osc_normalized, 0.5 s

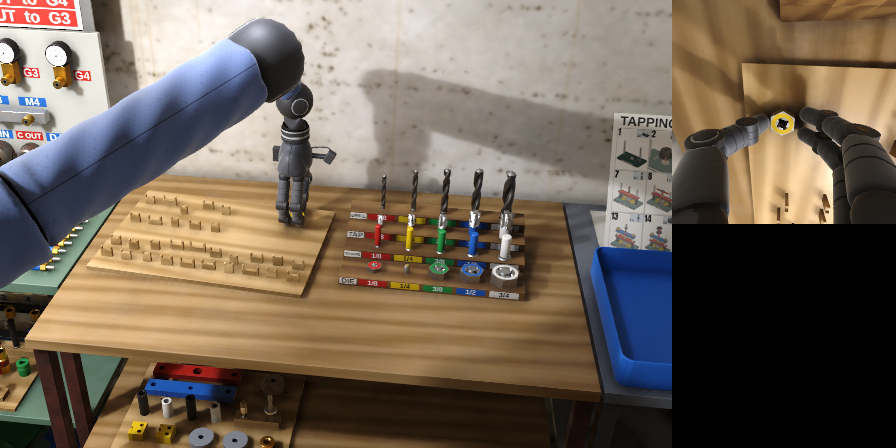R 396 -1078 34, 0 -1 -100, -58 81 -1, 38, tips 0 -31 176, 15 30 178, -15 30 179. Base. Camera -827 -118 967, 64 -56 -53, -66 -76 1

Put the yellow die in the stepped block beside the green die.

[-0.001, -0.002, -0.007, 0.000, 0.000, 0.000, 0.63, 0.000, 0.003, 0.000, 0.000, -0.038, 0.000, 0.000, -0.027, -0.002, 0.000, 0.000, 0.000]
